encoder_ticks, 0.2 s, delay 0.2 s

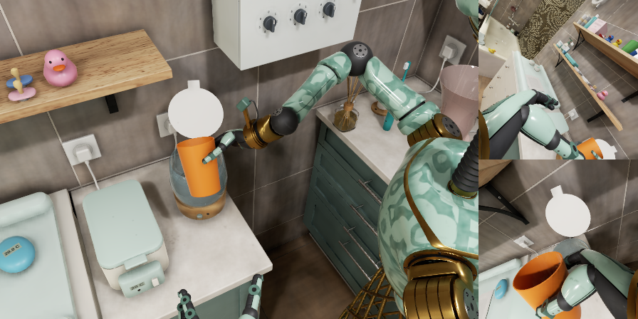R joints 119 30 58 105 55 52 13, 535 -70 263, 66 66 -37, 42 -73 -55, 69, tips 11 0 105, 18 83 106, 4 80 106. L joints 138 113 79 120 117 51 -100, 362 282 402, 41 -91 -3, -88 -40 26, 81, tips 13 10 103, 18 -89 104, 3 -89 105. Torso joints 769. Camera 264 493 872, 23 -67 -71, -95 -32 0
3407,2391,2711,3241,2671,2642,2199,69,11,0,105,18,83,106,4,80,106,3614,3333,2941,3412,3385,2630,912,81,13,10,103,18,-89,104,3,-89,105,769

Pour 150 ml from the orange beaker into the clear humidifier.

3406,2216,2691,3298,2567,2849,2319,54,14,20,105,18,72,109,4,71,105,3614,3333,2942,3414,3384,2629,914,81,13,10,103,18,-89,104,3,-89,105,769
